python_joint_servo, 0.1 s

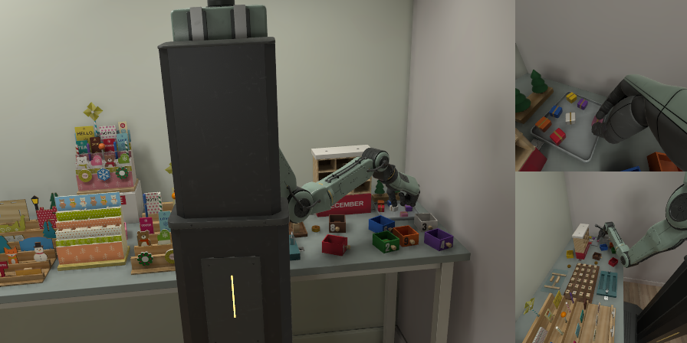R joints 55 21 84 -2 -63 41, 499 -540 67, 41 3 -91, 6 -100 -1, 1, tips 19 42 149, 21 71 150, 8 52 89, -13 48 79. Torso joints 665. Base. Camera -1149 -99 781, 94 3 -33, 1 -100 -5
arm.servo_j([0.957, 0.368, 1.474, -0.039, -1.096, 0.707])
arm.gripper.move(0.001)
arm.move_thumb(0.019, 0.042, 0.149)
arm.move_index(0.021, 0.071, 0.150)
arm.move_middle(0.008, 0.052, 0.089)
arm.move_ring(-0.013, 0.048, 0.079)
torso.move(0.665)
base.move(0.000, 0.000, 0.000)

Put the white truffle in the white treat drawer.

arm.servo_j([0.983, 0.435, 1.365, 0.110, -1.056, 0.505])
arm.move_thumb(0.019, 0.041, 0.149)
arm.move_ring(-0.013, 0.049, 0.079)
